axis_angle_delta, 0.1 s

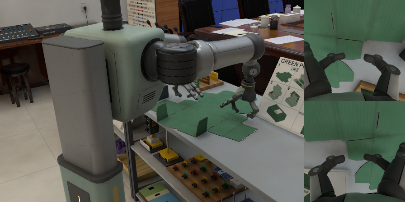R 676 -143 27, 1 15 -99, 8 99 15, 43, tips 0 -31 129, 23 103 129, 0 29 130, -23 103 129. L 704 211 29, -1 -14 -99, 9 99 -14, 42, tips 0 31 129, 23 -103 129, 0 -29 130, -23 -103 129. Base. Camera -689 -826 738, 68 62 -38, 65 -75 -7

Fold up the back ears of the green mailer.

right position: -0.2 0.2 -1.7; rotation: -0.02 -1.00 -0.05 0.1; gripper: 4.3; thumb: 0.0 0.1 0.0; index: 0.0 -0.1 0.0; middle: 0.0 -0.1 0.0; ring: 0.0 -0.1 0.0
left position: -0.2 0.2 -1.6; rotation: -0.56 -0.70 0.44 0.1; gripper: 4.3; thumb: 0.0 0.0 0.0; index: 0.0 0.1 0.0; middle: 0.0 0.0 0.1; ring: 0.0 0.1 0.0
base: 0.0 0.0 0.0
